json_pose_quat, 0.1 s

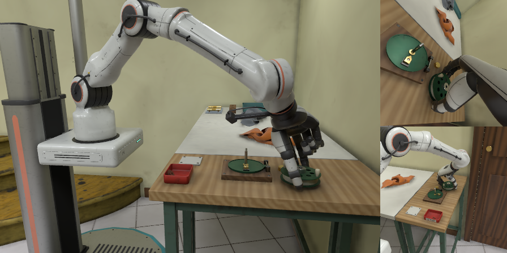R 747 -210 27, 33 -11 -94, 29 96 -1, 94, tips 22 7 177, 33 122 178, 9 122 178, -15 57 94, -30 56 85. Base. Camera 564 -911 310, -15 96 -22, 99 15 -2
{"arm": {"position": [0.747, -0.210, 0.027], "rotation": [0.172, 0.144, 0.974, -0.030], "gripper": 0.094, "thumb": [0.022, 0.007, 0.177], "index": [0.033, 0.122, 0.178], "middle": [0.009, 0.122, 0.178], "ring": [-0.015, 0.057, 0.094], "little": [-0.030, 0.056, 0.085]}, "base": [0.000, 0.000, 0.000]}

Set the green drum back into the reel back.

{"arm": {"rotation": [0.171, 0.138, 0.975, -0.029], "gripper": 0.078, "thumb": [0.022, 0.022, 0.176], "index": [0.033, 0.117, 0.178], "middle": [0.009, 0.117, 0.177], "ring": [-0.015, 0.058, 0.092], "little": [-0.030, 0.056, 0.083]}}
